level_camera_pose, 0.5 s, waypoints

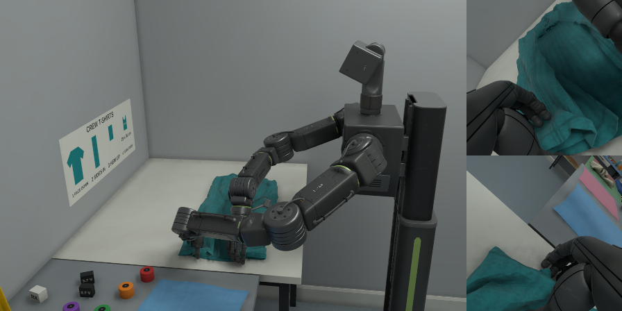R 12 760 1208, 1 100 8, -19 8 -98, 54, tips 12 7 105, 17 76 105, 3 71 105, -11 71 102, -23 66 93. L -127 759 1235, 1 99 14, -5 14 -99, 40, tips 13 -10 104, 18 -62 105, 3 -62 105, -11 -63 103, -23 -64 92. Base. Camera 775, -1 34 94, 100 3 0
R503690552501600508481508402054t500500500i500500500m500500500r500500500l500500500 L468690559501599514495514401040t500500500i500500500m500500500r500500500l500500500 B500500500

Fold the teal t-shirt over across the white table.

R503691554502599512481512403032t500511500i500487500m500490500r500490500l500497499 L468691561501598519495519402000t503465491i500521494m500513497r500512500l500510500
